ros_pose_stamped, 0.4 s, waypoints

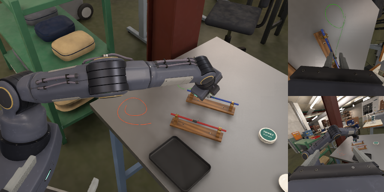R 378 -71 1158, -3 100 -9, 98 1 -20, 110. L 628 508 890, 21 51 -83, 48 69 54, 20. Camera 582 -256 1595, -19 68 -71, 96 27 0
right_pose: {position: {x: 0.3784, y: -0.0711, z: 1.1584}, orientation: {x: -0.564, y: -0.475, z: -0.420, w: 0.529}}
right_gripper: {position: 0.1100}
left_pose: {position: {x: 0.6281, y: 0.5083, z: 0.8897}, orientation: {x: 0.269, y: 0.919, z: 0.286, w: 0.032}}
left_gripper: {position: 0.0200}

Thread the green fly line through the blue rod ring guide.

right_pose: {position: {x: 0.3785, y: -0.0713, z: 1.1584}, orientation: {x: -0.564, y: -0.475, z: -0.420, w: 0.529}}
left_pose: {position: {x: 0.6492, y: 0.4923, z: 0.8796}, orientation: {x: 0.435, y: 0.816, z: 0.379, w: 0.050}}
